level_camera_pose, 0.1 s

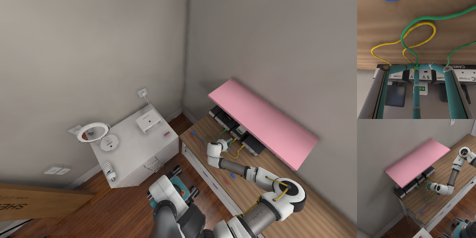R 407 951 286, 65 67 36, -18 -32 93, 14, tips 0 -12 199, 10 10 198, -12 7 200. Base. Camera 1758, 0 88 47, 100 0 0
R602738322565567536482468593014t500500500i500500500m500500500 B500500500

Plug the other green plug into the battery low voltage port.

R606739329561566544471467590000t500512496i491484495
